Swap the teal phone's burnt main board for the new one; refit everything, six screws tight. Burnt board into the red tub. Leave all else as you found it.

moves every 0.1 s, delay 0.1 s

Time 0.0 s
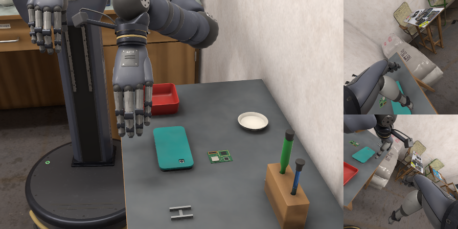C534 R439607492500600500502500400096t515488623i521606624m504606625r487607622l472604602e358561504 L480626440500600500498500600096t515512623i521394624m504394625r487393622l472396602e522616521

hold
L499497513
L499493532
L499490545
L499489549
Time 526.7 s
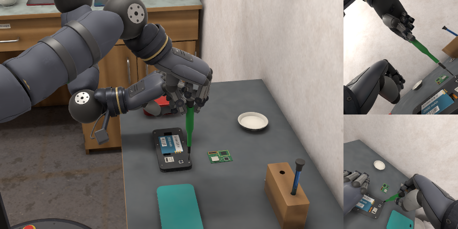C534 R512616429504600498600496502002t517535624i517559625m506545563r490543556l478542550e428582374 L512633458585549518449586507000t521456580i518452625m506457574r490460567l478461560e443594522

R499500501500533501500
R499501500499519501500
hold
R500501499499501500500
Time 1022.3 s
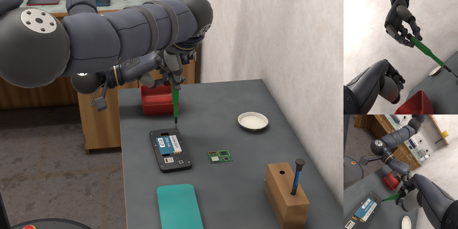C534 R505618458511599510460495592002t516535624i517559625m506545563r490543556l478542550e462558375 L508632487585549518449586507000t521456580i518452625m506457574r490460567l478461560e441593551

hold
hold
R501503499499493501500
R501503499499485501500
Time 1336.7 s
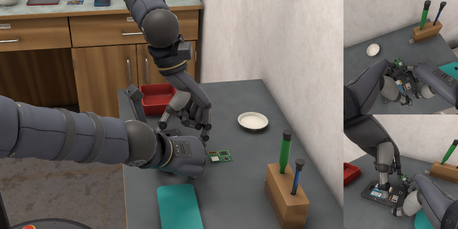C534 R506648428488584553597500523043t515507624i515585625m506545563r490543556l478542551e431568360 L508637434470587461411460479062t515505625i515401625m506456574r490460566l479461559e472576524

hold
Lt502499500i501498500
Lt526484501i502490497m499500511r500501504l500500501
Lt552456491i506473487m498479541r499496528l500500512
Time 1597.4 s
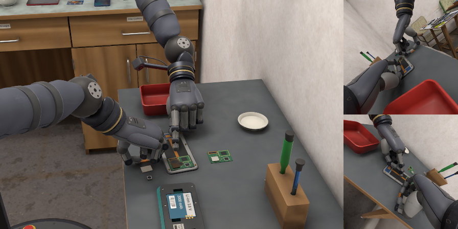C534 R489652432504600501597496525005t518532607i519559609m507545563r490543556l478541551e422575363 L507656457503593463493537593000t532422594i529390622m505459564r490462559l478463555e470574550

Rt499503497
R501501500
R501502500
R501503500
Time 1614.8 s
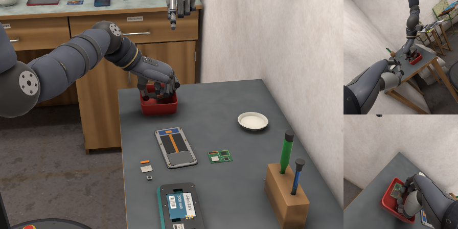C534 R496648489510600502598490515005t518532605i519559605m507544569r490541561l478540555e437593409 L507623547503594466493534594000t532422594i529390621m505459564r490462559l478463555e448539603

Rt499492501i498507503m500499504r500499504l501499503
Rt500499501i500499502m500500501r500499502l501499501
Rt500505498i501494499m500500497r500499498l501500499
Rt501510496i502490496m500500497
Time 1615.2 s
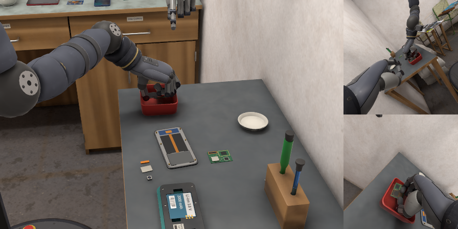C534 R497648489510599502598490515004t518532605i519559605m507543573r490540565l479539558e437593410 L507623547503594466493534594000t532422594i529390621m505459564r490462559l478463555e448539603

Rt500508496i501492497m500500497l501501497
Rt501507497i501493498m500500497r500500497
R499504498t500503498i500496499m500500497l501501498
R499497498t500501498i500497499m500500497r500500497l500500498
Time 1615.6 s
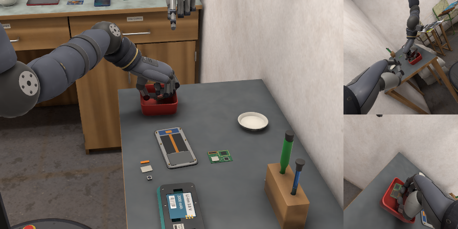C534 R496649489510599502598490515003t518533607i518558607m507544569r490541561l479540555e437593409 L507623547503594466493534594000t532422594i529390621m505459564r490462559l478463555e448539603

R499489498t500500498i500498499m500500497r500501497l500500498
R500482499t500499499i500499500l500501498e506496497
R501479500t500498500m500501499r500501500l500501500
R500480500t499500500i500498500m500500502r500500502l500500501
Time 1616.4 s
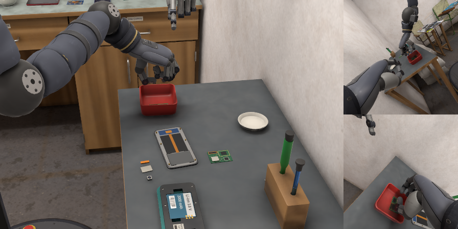C534 R496637489509600501598491515005t518531606i518560608m507543571r490540562l479539557e439592408 L508623547503594466493534594000t532422594i529390621m505459564r490462559l478463555e449539603

Rt500499500m499501502r500500502
Rl500500501
R504499491t500498500i500502500m500501501r500501501
R511499475m500501501r500501501
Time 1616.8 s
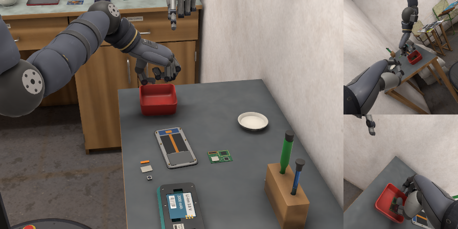C534 R497637487509600501599491515009t518530606i518564608m506543574r490539564l479539560e439592407 L508623547503594466493534594000t532422594i529390621m505459564r490462559l478463555e449539603

R517499463
R520500460r500501501e505490468
R522501460e506488469
R523503460e504487471
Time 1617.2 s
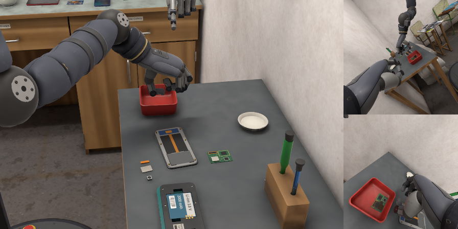C534 R505637471509600501599491515012t518528607i518566608m506544574r490540566l479539560e440588394 L508623546503594466493534594000t532422594i529390621m505459564r490462559l478463555e448539603

R524504460
R524505460500499501500
R524505460
R525505460
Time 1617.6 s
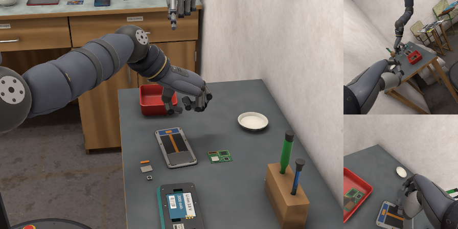C534 R515639454508600501598492516012t518528607i518566608m506544574r490540566l479539560e441582383 L508623547503594466493534594000t532422594i529390621m505459564r490462559l478463555e449539603

R523507463
R520509468
R515513475e503493491
R511515482
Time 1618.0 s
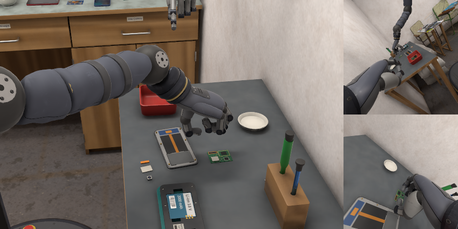C534 R523642441508600502598492516012t518528607i518566608m506544574r490540566l479539560e441579378 L508623547503594466493534594000t532422594i529390621m505459564r490462559l478463555e449539603

R508516485
R506516487
R504513491
R502506496
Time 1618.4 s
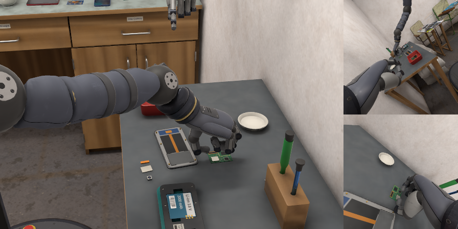C534 R526649434508600501598492515012t518528607i518566608m506544574r490540566l479539560e442578377 L508623547503594466493534594000t532422594i529390621m505459564r490462559l478463555e448539603

hold
hold
hold
R501503501499500501500t500501500i500499500
R502506502499499503500
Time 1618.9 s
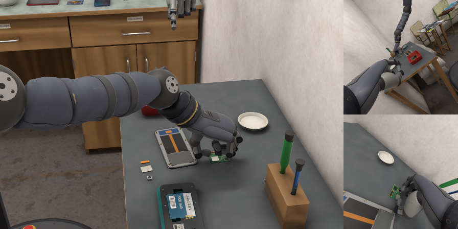C534 R526650434508600501598492516011t518528607i518566608m506544574r490540566l479539560e443578377 L508623547503594466493534594000t532422594i529390621m505459564r490462559l478463555e448539603

R502507502
R501505501500500501500
R500504500
R500503499
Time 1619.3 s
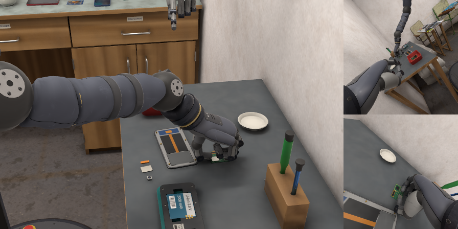C534 R527653435505600501599495516010t518529607i518565608m506544574r490540566l479539560e444578379 L508623547503594466493534594000t532422594i529390621m505459564r490462559l478463555e448539603

hold
Rt500499500
hold
hold
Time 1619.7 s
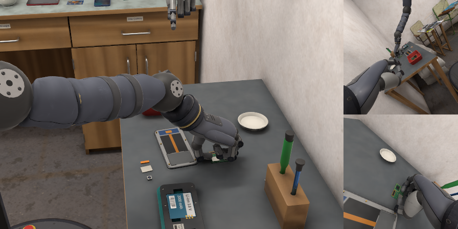C534 R527653435505600501599495516010t518529606i518565608m506544574r490540566l479539560e444578379 L507623547503594466493534594000t532422594i529390621m505459564r490462559l478463555e448539603

R500502500t499499501
hold
Rt499499502
R500503499
hold
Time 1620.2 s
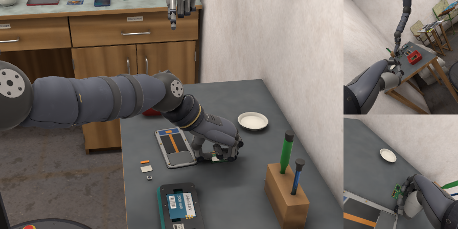C534 R527653435505600501599495516010t517529606i518565608m506544574r490540566l479539560e444579379 L507623547503594466493534594000t532422594i529390621m505459564r490462559l478463555e448539603

hold
Rt500504501i500494500
hold
Rt501504501
Ri501494499
Ri501494499
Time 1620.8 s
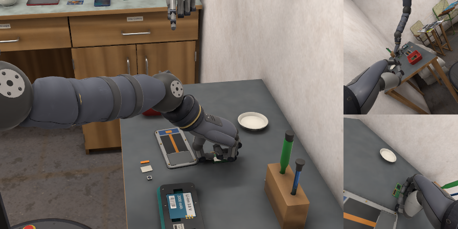C534 R527653435505600501599495516004t517533605i518560608m506544574r490540566l479539560e444579379 L507623547503594466493534594000t532422594i529390621m505459564r490462559l478463555e448539603

Rt500501501i500499499
Rt500502501
Rt500503501
hold
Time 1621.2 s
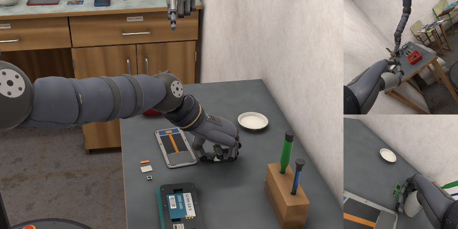C534 R527653435505600501599495516001t517536605i518558608m506544574r490540566l479539560e444579379 L507623547503594466493534594000t532422594i529390621m505459564r490462559l478463555e448539603

Rt500502501
Rt500502501
hold
hold
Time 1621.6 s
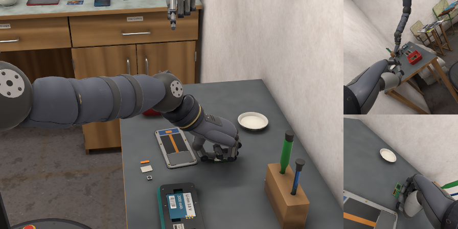C534 R527653435505600501599495516000t517538605i518560608m506544574r490540566l479539560e444579379 L507623547503594466493534594000t532422594i529390621m505459564r490462559l478463555e448539603

hold
Rt500502501
Rt500499501i500499500
Rt501500500i501497499m500500499l500500499
Rt501502498i501494497m500500497r500500497l500500498
Rt501505497i501492496l501500497
Rm500500497
Rt501504499i501495498m500500497r500500497l501501497
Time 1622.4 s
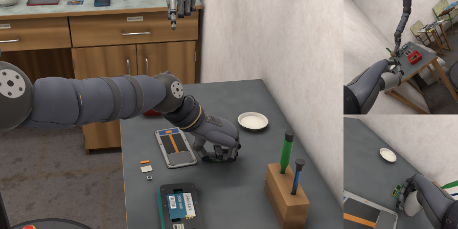C534 R527654435505600501599495516000t518541603i519555606m506544572r491540563l479539558e444579379 L508623547503594466493534594000t532422594i529390621m505459564r490462559l478463555e448539603

Ri501496499m500500497
Rm500500497r500500497l500500498
Rt499498503i499503502m500500505r499500505l500499504
Rt499500503
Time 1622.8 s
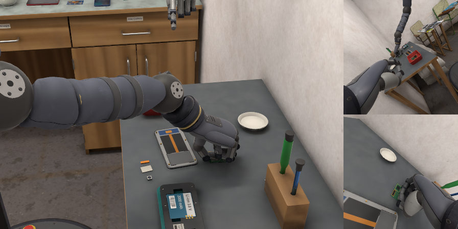C534 R527654435505600501599495516000t518542603i520554606m506544568r491540560l479539555e444579379 L508623547503594466493534594000t532422594i529390621m505459564r490462559l478463555e448539603

Rt499501503l500500504
Rt500497502i500499500m500500502
Rt501500500i501496498m500500499r500500499l500501499
Rt501502498i501493496m500500497r500500497l501500497
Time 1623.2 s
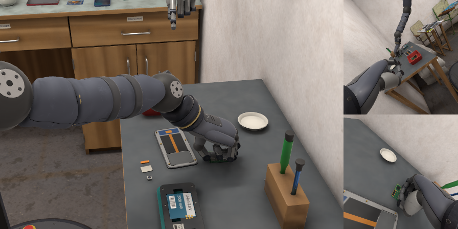C534 R527653435505600501599495516000t518543605i519556608m506544574r490540566l479539560e444579379 L507623547503594466493534594000t532422594i529390621m505459564r490462559l478463555e448539603

Rt501504498i502492496l501500497
Ri501494497m500500497r500500497l501500497
Rm500500497r500500497l501500497
Rm500500497
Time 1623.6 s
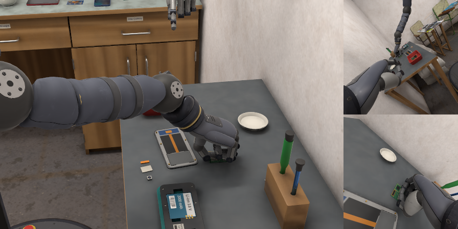C534 R527653435505600501599495516000t518543604i519554606m506544570r490540563l479539556e444579379 L507623547503594466493534594000t532422594i529390621m505459564r490462559l478463555e448539603

Rm500500497r500500497l500500498
Rm500500497r500501497l500500498
Rm500500497l500500498
Rm500500497r500501498l500501498
Rm500500497r500501498
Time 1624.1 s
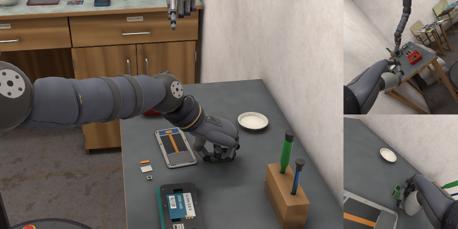C534 R527653435505600501599495516000t518543604i519554606m507544566r490540559l479539553e444579379 L507623547503594466493534594000t532422594i529390621m505459564r490462559l478463555e448539603

Rm500501498
Rm500501498r500501499l500501499
Rr500501499
Rl500501499
Rr500501499
hold
R501502500
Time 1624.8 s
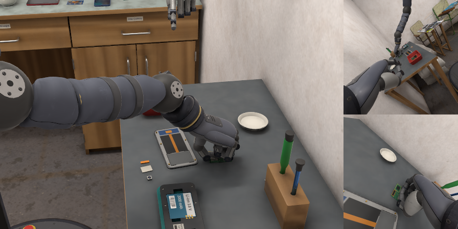C534 R527653435505600501599495516000t518543604i519554606m507545562r490542556l478541551e444579379 L508623547503594466493534594000t532422594i529390621m505459564r490462559l478463555e448539603

R503502500r499501500
R505502500
R506502501
R507502501
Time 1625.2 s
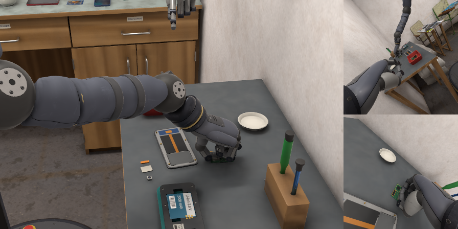C534 R529653435505600501599495516000t518543604i519554606m507545562r490543556l478541551e445578380 L507623547503594466493534594000t532422594i529390621m505459564r490462559l478463555e448539603

R506502501
hold
hold
hold
R500499499
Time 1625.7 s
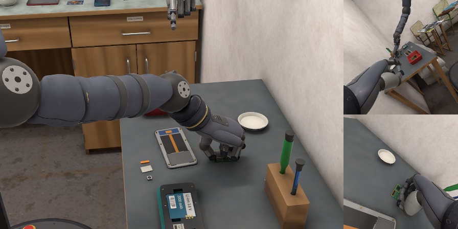C534 R530653435505600501599495516000t518543604i519553606m507545562r489543556l478541551e446578381 L507623547503594466493534594000t532422594i529390621m505459564r490462559l478463555e448539603

R500496500t500500501i500498500m500501498r500501498l500501499
R500496500t500499501i500499500m500500501r500500501l500500501
Ri500500501m500499503r500499502l501499502
Ri500499499m500499505r500498504l501499503
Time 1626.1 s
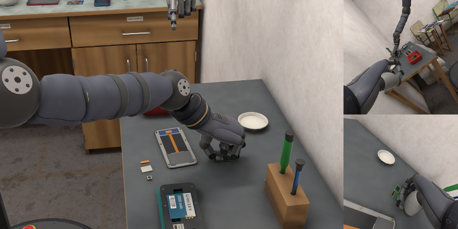C534 R530652435505600501599495516000t518542605i519554607m507545562r490543556l478542551e446578381 L508623547503594466493534594000t532422594i529390621m505459564r490462559l478463555e448539603

Rt500501500m500499504l501499503
Ri500499499
R499499500500503500500t500497501i500502500m500500502r500500502
R498498500500506499500t500491502i499508501m500501504r500499505l500500503
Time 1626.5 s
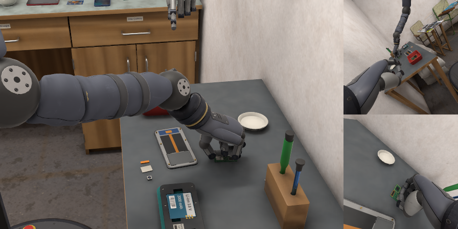C534 R530652435505600500599495515000t518541605i519554607m507544567r490542560l478540554e446578381 L508623547503594466493534594000t532422594i529390621m505459564r490462559l478463555e448539603

R497497500500507498500t500487502i499511500m500500505l500500503
R497497500500507498500t500489502i499510500m500501504r500500503l500500503
Rm500500502r500500502
R499500500t500497499m500499503r500500502l500500501
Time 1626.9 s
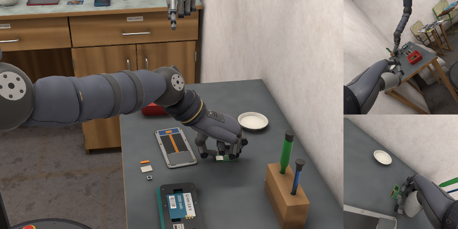C534 R529651435507600500600493506010t518529607i518565608m507544572r490541564l478540557e443580382 L508623547503594466493534594000t532422594i529390621m505459564r490462559l478463555e448539603

Rl500500501
hold
hold
Rl501499501
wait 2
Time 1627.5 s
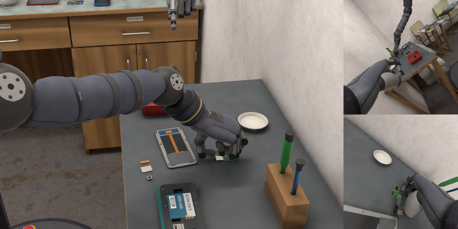C534 R529651435507600500600493506012t518528606i518566608m507543574r490541566l478540559e443581382 L508623547503594466493534594000t532422594i529390621m505459564r490462559l478463555e448539603

R500503500500501500500
R499505500
R499506500501501500500
R499504500
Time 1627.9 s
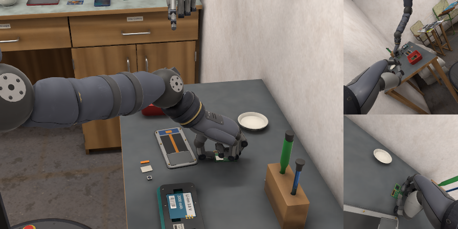C534 R529653435507600500600493505012t518528606i518566608m507543574r490541566l479539559e443581383 L508623547503594466493534594000t532422594i529390621m505459564r490462559l478463555e448539603

hold
R500501500
hold
Rt500500501
hold
R500500500t500503500i500496499m500500499r500500499
Rt500508498i501492497m500500497r500500497l500500498
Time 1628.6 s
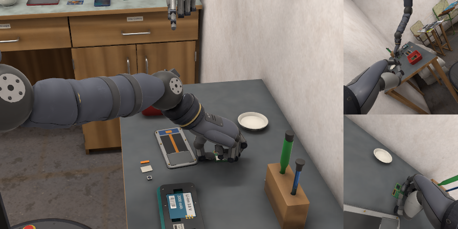C534 R529653435507600501600492504012t517528606i518566608m507543574r490541566l479539559e443582383 L507623547503594466493534594000t532422594i529390621m505459564r490462559l478463555e448539603

R501500500t501513495i502488494l501500497
R501499500500500501500t500499501i500502501m500500501r500500501l500500501e506496500
Rr500500502l500500502e506496499
R500499500500500501500l500500502
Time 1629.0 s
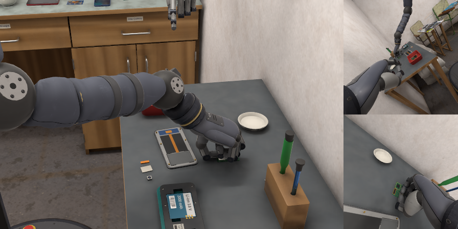C534 R529653435507600500600493504004t518533605i518562606m507543573r490541565l479539559e444580383 L508623547503594466493534594000t532422594i529390621m505459564r490462559l478463555e449539603

hold
hold
R500501500
hold
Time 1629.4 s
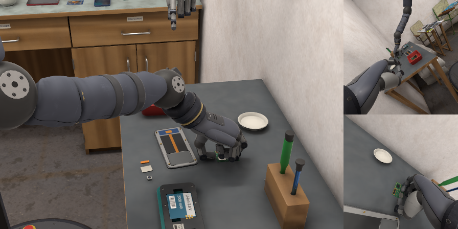C534 R529653435506600501600494504009t517530607i518565608m507543574r490541566l479539559e444580383 L508623547503594466493534594000t532422594i529390621m505459564r490462559l478463555e448539603

R500501500
R500501500
hold
hold
Rt500505500i500495500
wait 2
